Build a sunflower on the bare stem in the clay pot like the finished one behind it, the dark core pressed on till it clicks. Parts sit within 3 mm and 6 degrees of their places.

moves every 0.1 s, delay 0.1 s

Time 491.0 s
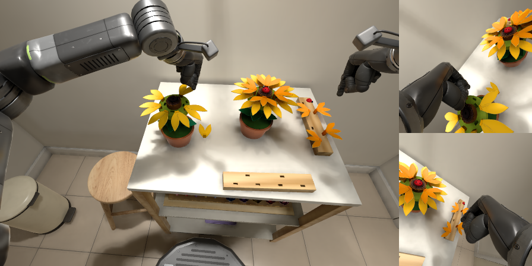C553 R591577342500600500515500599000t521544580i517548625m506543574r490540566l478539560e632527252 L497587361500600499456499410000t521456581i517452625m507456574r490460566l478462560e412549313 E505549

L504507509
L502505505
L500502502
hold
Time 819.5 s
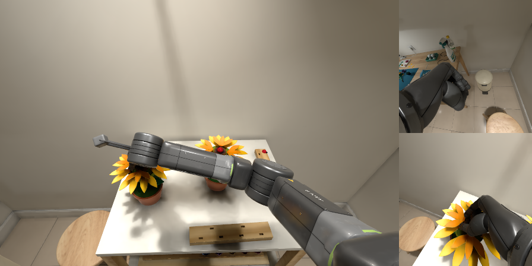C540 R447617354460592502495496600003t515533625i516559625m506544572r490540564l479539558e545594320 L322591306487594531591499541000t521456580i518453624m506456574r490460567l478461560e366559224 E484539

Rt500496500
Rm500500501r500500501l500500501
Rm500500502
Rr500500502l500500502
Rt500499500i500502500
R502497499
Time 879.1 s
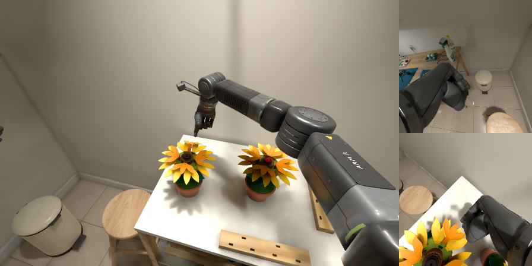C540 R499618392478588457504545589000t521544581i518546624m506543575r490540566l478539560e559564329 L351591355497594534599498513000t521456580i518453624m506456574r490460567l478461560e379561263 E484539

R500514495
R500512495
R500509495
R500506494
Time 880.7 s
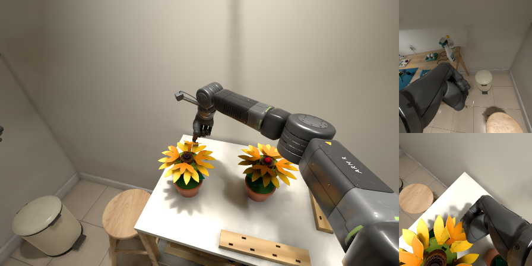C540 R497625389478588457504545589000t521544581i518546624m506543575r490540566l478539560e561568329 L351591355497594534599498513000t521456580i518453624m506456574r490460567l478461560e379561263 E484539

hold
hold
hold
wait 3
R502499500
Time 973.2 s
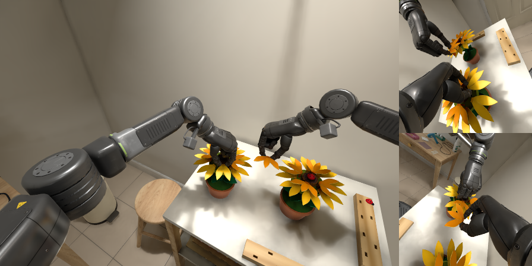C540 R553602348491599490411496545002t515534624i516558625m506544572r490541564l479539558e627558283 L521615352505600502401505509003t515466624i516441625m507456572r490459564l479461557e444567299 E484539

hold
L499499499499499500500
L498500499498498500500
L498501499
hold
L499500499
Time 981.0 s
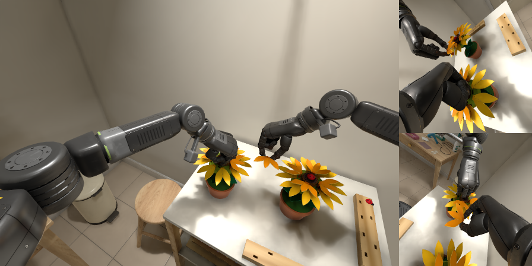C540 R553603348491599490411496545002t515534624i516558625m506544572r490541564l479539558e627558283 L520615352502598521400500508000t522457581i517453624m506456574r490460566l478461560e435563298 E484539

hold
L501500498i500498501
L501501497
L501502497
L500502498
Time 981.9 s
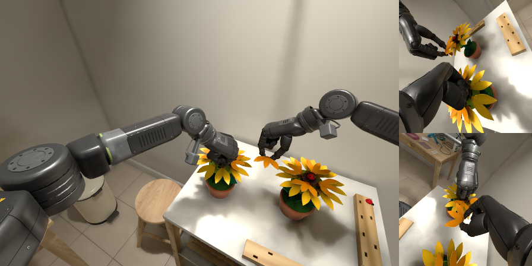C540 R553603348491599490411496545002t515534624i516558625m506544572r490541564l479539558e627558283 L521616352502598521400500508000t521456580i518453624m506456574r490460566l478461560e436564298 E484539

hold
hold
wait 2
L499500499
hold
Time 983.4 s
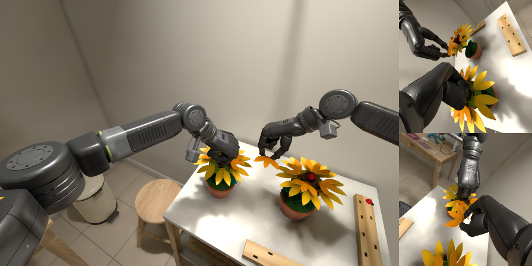C540 R553603348491599490411496545002t515534624i516558625m506544572r490541564l479539558e627558283 L521614352502598521400500508000t521456580i518453624m506456574r490460566l478461560e436563299 E484539

L499488499
L499492498
hold
hold
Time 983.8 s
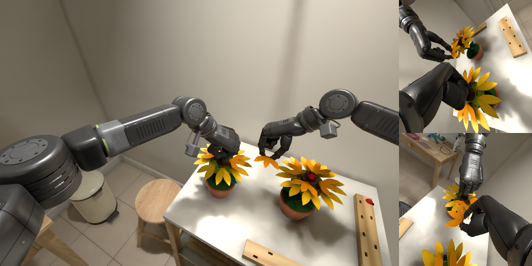C540 R553603348491599490411496545002t515534624i516558625m506544572r490541564l479539558e627558283 L521610352502598521400500509000t521456580i518453624m506456574r490460566l478461560e436560299 E484539

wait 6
L496499501499498497500
L493499503498496494500
L488501506497493491500
L486502507497492489500
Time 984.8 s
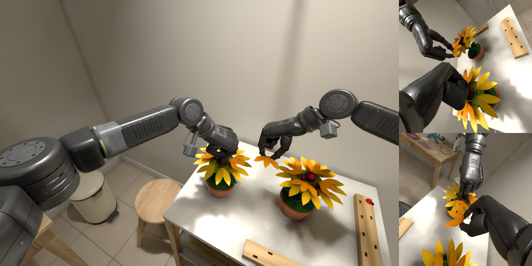C540 R553603348491599490411496545002t515534624i516558625m506544572r490541564l479539558e627558283 L520610353505598519400504506000t521456580i518453624m506456574r490460566l478461560e434561298 E484539

L485505507496491488500
L486506507497491489500
L487508507497493491500
L489508506498496494500
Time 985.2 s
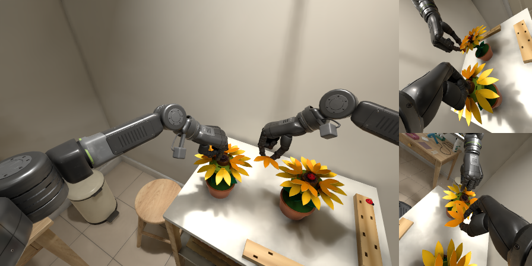C540 R553602348491599490411496545002t515534624i516558625m506544572r490541564l479539558e627558283 L515612356518597516402519493000t521456580i518453624m506456574r490460566l478461560e427568296 E484539

L492508504499498497500
L494505502
hold
L498500500
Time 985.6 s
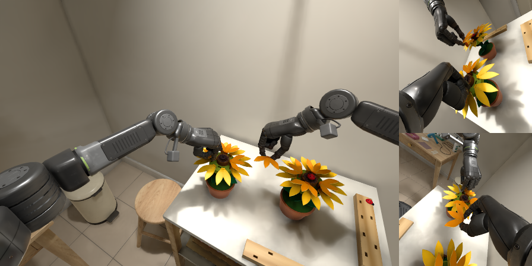C540 R554603348491599490411496545002t515534624i516558625m506544572r490541564l479539558e627558283 L512615358523596515404524489000t521456580i518453624m506456574r490460566l478461560e425572295 E484539

L499499499
hold
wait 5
L499500499
L498502499
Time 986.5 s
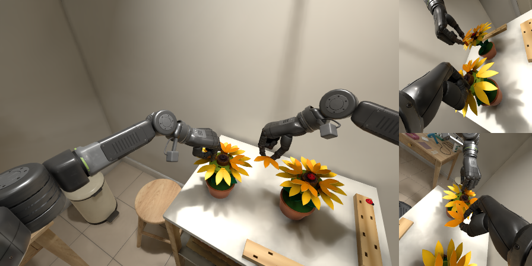C540 R554603348491599490411496545002t515534624i516558625m506544572r490541564l479539558e627558283 L512616358522596515404524489000t521456580i518453624m506456574r490460566l478461560e425573295 E484539

L498504500
L498504500
L499503499
L499503498
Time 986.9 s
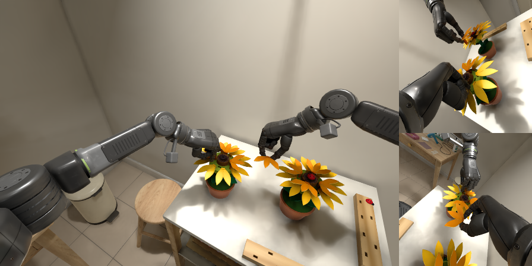C540 R553603348491599490411496545002t515534624i516558625m506544572r490541564l479539558e627558283 L511617359522596515404524489000t521456580i518453624m506456574r490460566l478461560e425574295 E484539

L499503499
L499502499
hold
hold
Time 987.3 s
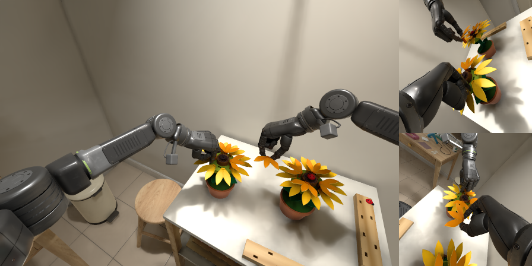C540 R553603348491599490411496545002t515534624i516558625m506544572r490541564l479539558e627558283 L511619359522596515404524489000t521456580i518453624m506456574r490460566l478461560e425575294 E484539

hold
hold
L499499499
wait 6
L500499499
hold
L500499499
L500499500
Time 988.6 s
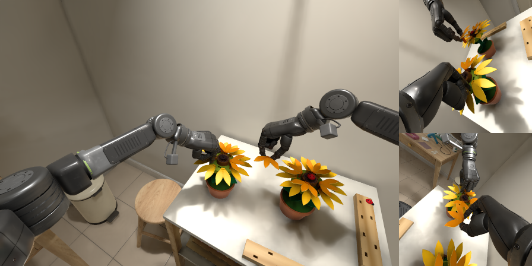C540 R554603348491599490411496545002t515534624i516558625m506544572r490541564l479539558e627558283 L511619359522596515404524489000t521456580i518453624m506456574r490460566l478461560e425575294 E484539

hold
hold
hold
hold
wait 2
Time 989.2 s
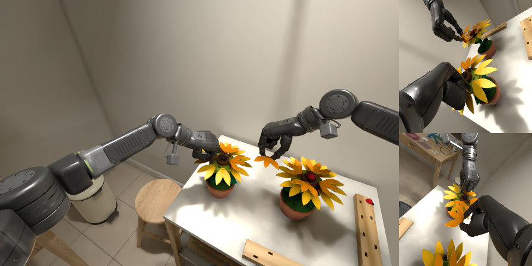C540 R553603348491599490411496545002t515534624i516558625m506544572r490541564l479539558e627558283 L512619359522596515404524489000t521456580i518453624m506456574r490460566l478461560e426575295 E484539

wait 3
L499498498
L498498497
L498497497
L499496497
L500493498
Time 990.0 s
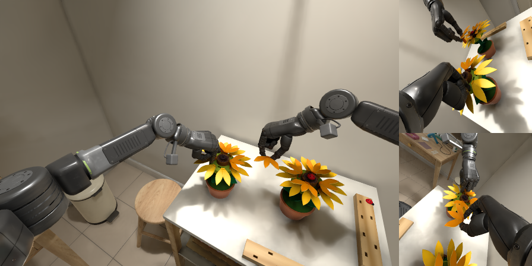C540 R553603348491599490411496545002t515534624i516558625m506544572r490541564l479539558e627558283 L511619359522596515404524489000t521456580i518453624m506456574r490460566l478461560e425575294 E484539

R498498499 L500491498
R492498500 L500487498e498490501
R483497502499501499500 L499485498
R471495505e488504522 L493483500502501501500
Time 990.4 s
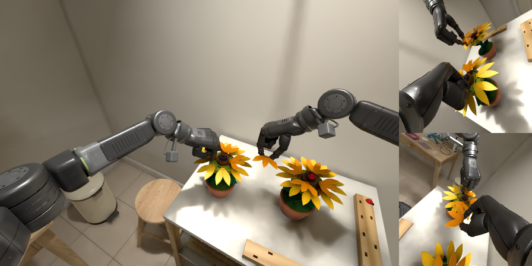C540 R552602349491599490411497545002t515534624i516558625m506544572r490541564l479539558e626558284 L512615359522596515404524489000t521456580i518453624m506456574r490460566l478461560e424573295 E484539

R460494507498501499500e482506530 L486483503503502502500
R451494509498501499500e476507536 L473482508505503503500
R447497509497502499500e472507538 L463485510506504504500
R447504510498502499500e470507536 L455494508507504503500
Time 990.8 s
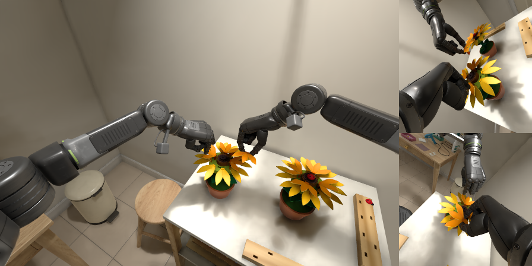C540 R535601352492599487411499546002t515534624i516558625m506544572r490541564l479539558e619561295 L504609361520596519403521493000t521456580i518453624m506456574r490460566l478461560e421568295 E484539

R453512508498502499500e470510531 L456504505507503501500
R468519505 L463511501505501500500
R484523501 L474512498502499499500
R496520499 L488508496
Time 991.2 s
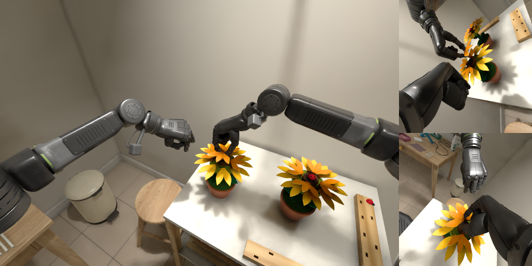C540 R520606355493599484412502548002t515534624i516558625m506544572r490541564l479539558e609564308 L489610363519595526402520498000t521456580i518453624m506456574r490460566l478461560e413569290 E484539

R499513499
R500506499
hold
hold
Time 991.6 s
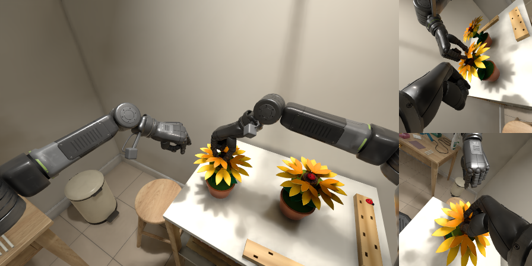C540 R519612356493599484413501548002t515534624i516558625m506544572r490541564l479539558e607567308 L487612363519595526402521497000t521456580i518453624m506456574r490460566l478461560e409571289 E484539

L498499499
hold
hold
hold
hold
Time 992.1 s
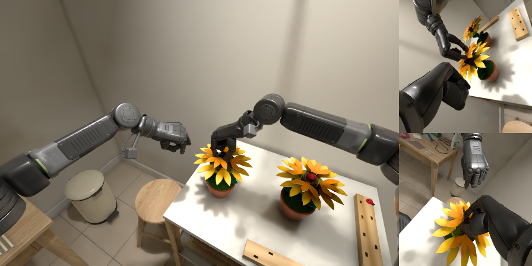C540 R519612355493599485412501548002t515534624i516558625m506544572r490541564l479539558e608567308 L486612363519595526402521497000t521456580i518453624m506456574r490460566l478461560e410571289 E484539

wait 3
R499501499
R500503499501499500500
R500504499
R500504499501499501500
R499503499
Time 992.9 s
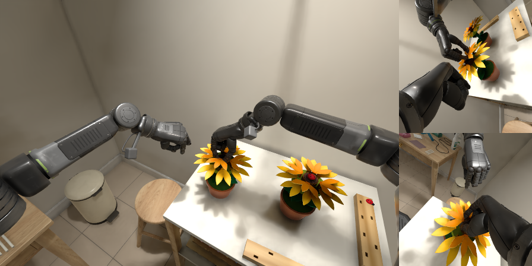C540 R519613356493599485412501548002t515534624i516558625m506544572r490541564l479539558e608567308 L487612363519595526402521497000t521456580i518453624m506456574r490460566l478461560e410571289 E484539

R499503499
R499501499501500500500
R499501498
hold
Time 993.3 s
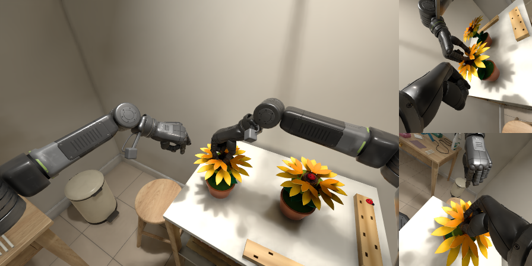C540 R519615356492599486412500547002t515534624i516558625m506544572r490541564l479539558e608568308 L487612363519595526402521497000t521456580i518453624m506456574r490460566l478461560e410571289 E484539

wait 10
R499499499
R499500499500501501500
hold
R500500499
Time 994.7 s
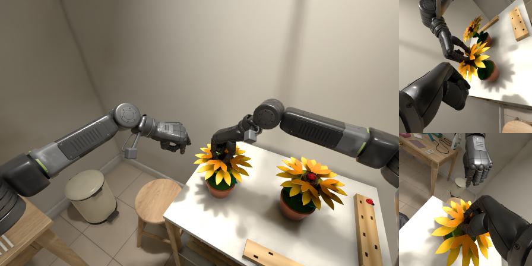C540 R519615356492599486412499548002t515534624i516558625m506544572r490541564l479539558e608568308 L487612363519595526402521497000t521456580i518453624m506456574r490460566l478461560e410571289 E484539

R499500499
hold
R499500498
hold
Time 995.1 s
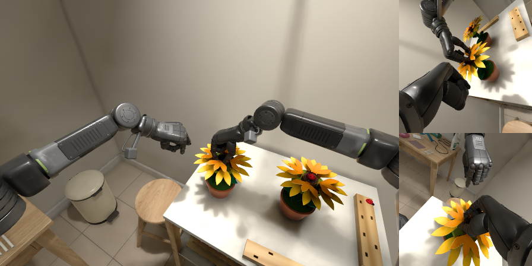C540 R519615356491599486412499548002t515534624i516558625m506544572r490541564l479539558e608568307 L486612363519595526402521497000t521456580i518453624m506456574r490460566l478461560e410571289 E484539

R500500498
hold
R499500499
R499499499
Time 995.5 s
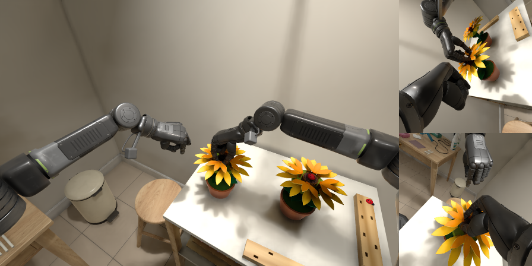C540 R519616356491599486412499548002t515534624i516558625m506544572r490541564l479539558e608568307 L486612363519595526402521497000t521456580i518453624m506456574r490460566l478461560e410571289 E484539

hold
hold
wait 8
R499500499
hold
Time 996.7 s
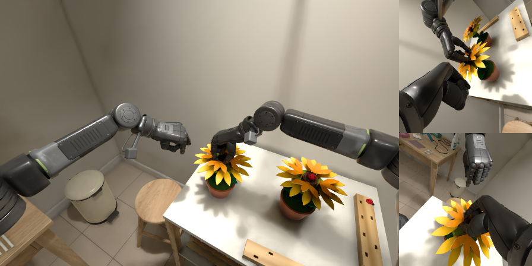C540 R519616356491599486412499548002t515534624i516558625m506544572r490541564l479539558e608568307 L487612363519595526402521497000t521456580i518453624m506456574r490460566l478461560e410571289 E484539

Rt501502500i500499500
Rt500501500i500499500
Rt500499500i500501500
R500498498t500498500i500501500
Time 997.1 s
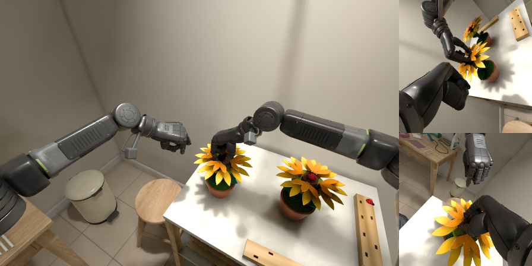C540 R519616356491599486412499548002t515534624i516559625m506544572r490541564l479539558e608569307 L487612363519595526402521497000t521456580i518453624m506456574r490460566l478461560e410571289 E484539

Rt500498500i500502500
R500498499t500497500i500503500
Rt500498500i499504500m500500501r500500501l500500501
hold
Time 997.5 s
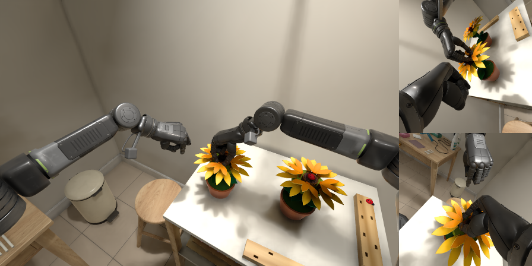C540 R519616356491599486412499548005t515532624i516560625m506544572r490541564l479539558e608568307 L487612363519595526402521497000t521456580i518453624m506456574r490460566l478461560e410571289 E484539

Rt500498500i499503500m500500502r500500502
Ri500503500
Ri500502500r500499501l501500501
hold
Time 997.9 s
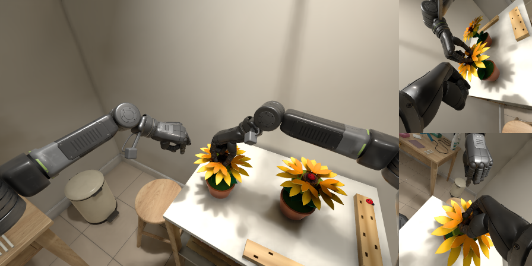C540 R519616356491599486412499548009t515530624i515564625m506544574r490541565l478539559e608568307 L486612363519595526402521497000t521456580i518453624m506456574r490460566l478461560e410571289 E484539

R500498499t501498500i500502500
R500497499
R500495500t500499500
R500493500
R500491500
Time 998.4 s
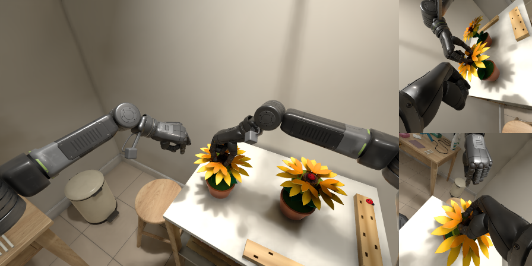C540 R519615356491599486412499548012t515528624i516566625m506544574r490540566l479539560e608568307 L487612363519595526402521497000t521456580i518453624m506456574r490460566l478461560e410571289 E484539

R500488500
R500485500
R500484500
R500485500
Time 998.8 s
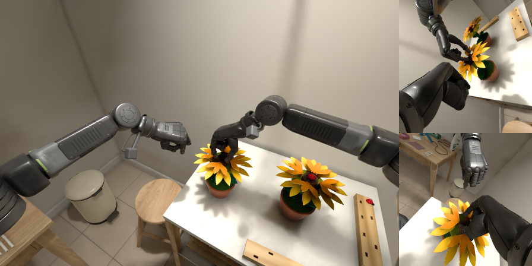C540 R520611357491599486412499548012t515528624i516566625m506544574r490540566l479539560e608567307 L487612363519595526402521497000t521456580i518453624m506456574r490460566l478461560e410571289 E484539

R500490499
hold
hold
hold
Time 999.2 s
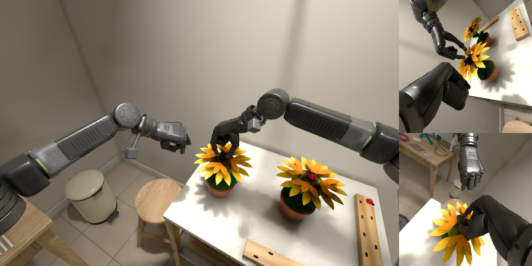C540 R520608357491599486412499548012t515528624i516566625m506544574r490540566l479539560e608566308 L487612363519595526402521497000t521456580i518453624m506456574r490460566l478461560e410571289 E484539

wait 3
Rt504502500i499504501m500499501
Rt527513498i499522500m499502517r500500505l500500501
Rt546532486i501551491m498527545r498510535l499500514
Rt546549469i508562479m496579544r493552554l492520539
Rt521557457i511552473m499599514r493596530l483562537
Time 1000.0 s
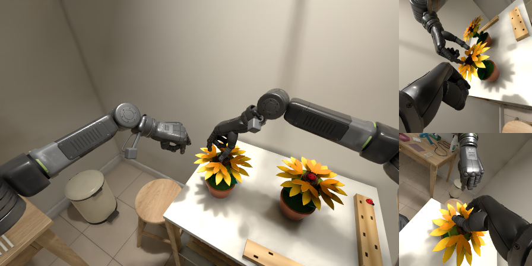C540 R520608357491599486412499548017t553547618i515603623m505556609r489542589l479538569e608566308 L486612363519595526402521497000t521456580i518453624m506456574r490460566l478461560e410571289 E484539

Rt495548462i509524484m500580481r495588500l481581509
Ri505509492l487558490
Rt492509493i500498502m501511490r500513490l496521488
Rt497494506i494478517m500483512r500494504
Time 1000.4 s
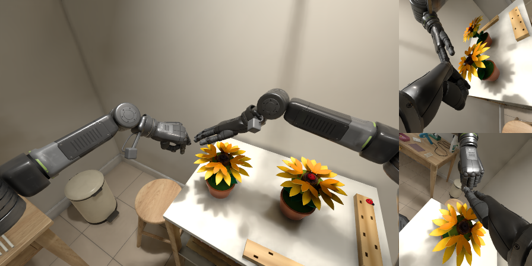C540 R520608357491599486412499548028t559603574i526640601m504651604r483637605l460617591e608566308 L487612363519595526402521497000t521456580i518453624m506456574r490460566l478461560e410571289 E484539

Rt495479513i491445527m500428519r502456516l502483509
Rt485465512i493422520m501399486r505414496l511442508
Rt472457503i498431505m502419456r506416459l517426479
Rt472463494i501460497m502464455r505451447l514445462
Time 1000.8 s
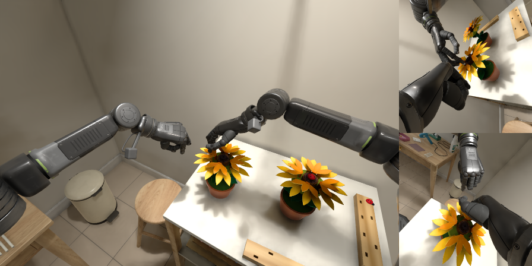C540 R520608357491599486412499548000t547577588i516574629m505561610r486568613l466576603e608566308 L487612363519595526402521497000t521456580i518453624m506456574r490460566l478461560e410571289 E484539

Ri501486497m501493478r502488465l509480463
Rt489487498i500496499m501499493
Rt495498496m500500497l501500494
R499500498499499501500t497498498r500500499
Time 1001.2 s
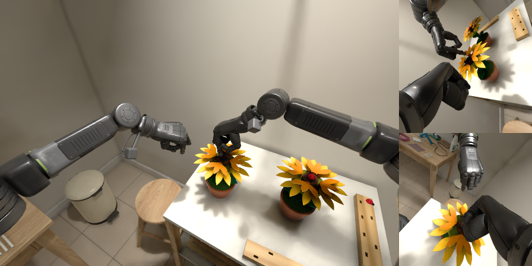C540 R520608357491599486412499548000t523545583i517550625m506543575r490540567l477538561e608566308 L486612363519595526402521497000t521456580i518453624m506456574r490460566l478461560e410571289 E484539

R498504497496497502500
R498507495494496503500t499499498
R499508494494496503500
R499507494496497503500
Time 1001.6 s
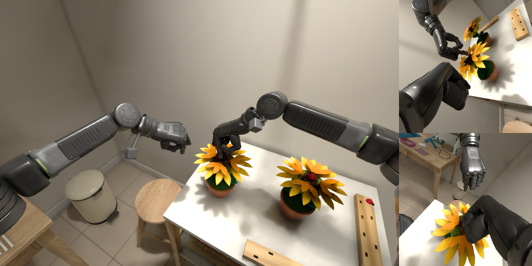C540 R519610356489597480410499544000t521544581i517548625m506544574r490540566l478539560e608567308 L486612363519595526402521497000t521456580i518453624m506456574r490460566l478461560e410571289 E484539

R499506495
R499504495
hold
hold
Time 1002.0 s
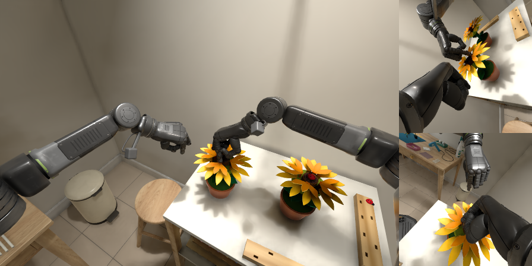C540 R519612354487597477410498543000t521544580i517548625m506544574r490540566l478539560e608569307 L487612363519595526402521497000t521456580i518453624m506456574r490460566l478461560e410571289 E484539

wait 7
R499499498
R499500498
R499502498
R500503499
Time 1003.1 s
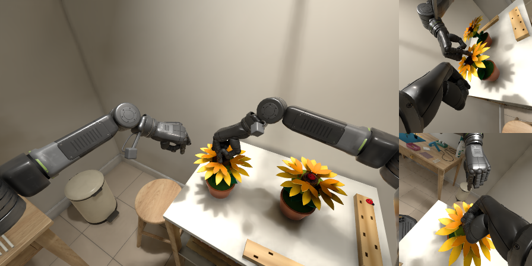C540 R519612354487597478410498543000t521544580i517548625m506544574r490540566l478539560e608569307 L487612363519595526402521497000t521456580i518453624m506456574r490460566l478461560e410571289 E484539

R500502499
R500501499
hold
R500500499
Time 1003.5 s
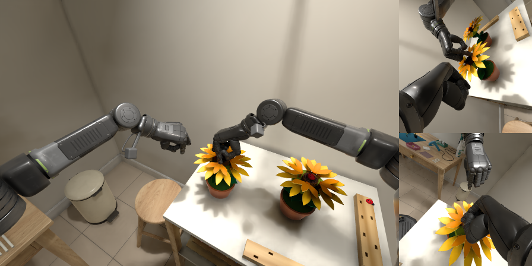C540 R519614354487597478410498543000t521544580i517548625m506544574r490540566l478539560e608569307 L487612363519595526402521497000t521456580i518453624m506456574r490460566l478461560e410571289 E484539

hold
R499500500
hold
R499500499
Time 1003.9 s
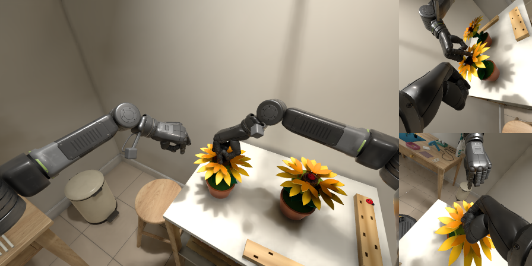C540 R519614354487597478410498543000t521544580i517548625m506544574r490540566l478539560e608569307 L487612363519595526402521497000t521456580i518453624m506456574r490460566l478461560e410571289 E484539

R500500499
hold
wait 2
R499498499
R499496499
